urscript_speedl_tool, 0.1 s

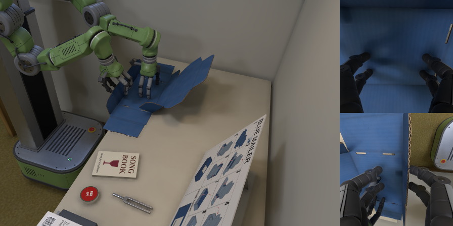R -168 734 956, 25 96 10, -93 22 29, 47, tips 19 -33 147, 18 29 147, -18 30 146, -18 -33 147. L -47 785 1038, 1 100 -1, 29 1 96, 96, tips 18 56 146, 18 -57 147, -18 -56 147, -18 57 146. Base. Camera 802, 4 67 74, 100 -6 0

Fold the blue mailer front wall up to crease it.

speedl(in_tool([0.121, 0.070, -0.007, -0.25, -0.20, 0.09]), a=5) # right
rq_move(158) # right
set_thumb([0.000, 0.000, 0.000]) # right
set_index([0.000, 0.029, 0.000]) # right
set_middle([0.000, 0.000, 0.000]) # right
set_ring([0.000, 0.000, 0.000]) # right
speedl(in_tool([0.000, 0.000, 0.000, 0.00, 0.00, 0.00]), a=5) # left
rq_move(64) # left
set_thumb([0.000, 0.000, 0.000]) # left
set_index([0.000, 0.000, 0.000]) # left
set_middle([0.000, 0.000, 0.000]) # left
set_ring([0.000, 0.000, 0.000]) # left
set_base([0.000, 0.000, 0.00])
